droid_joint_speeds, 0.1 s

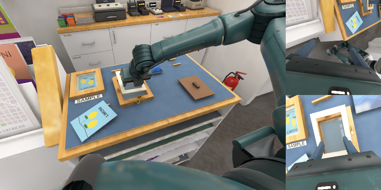R joints 108 36 -119 110 -115 56 86, 530 -131 71, 52 7 -85, 0 -100 -8, 60. L joints 11 71 18 104 108 -101 -11, 386 389 184, 21 -55 -81, -57 -74 36, 110. Torso joints 411. Base. Head -20 46. Camera 105 -27 440, 65 -24 -72, -34 -94 0

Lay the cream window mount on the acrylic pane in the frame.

[0.00, -0.02, 0.00, -0.01, 0.01, 0.01, 0.00, 0.42, -0.01, -0.01, 0.00, -0.02, 0.00, 0.00, -0.02, 0.00, 0.000, 0.000, 0.000, 0.00, 0.00, 0.00]
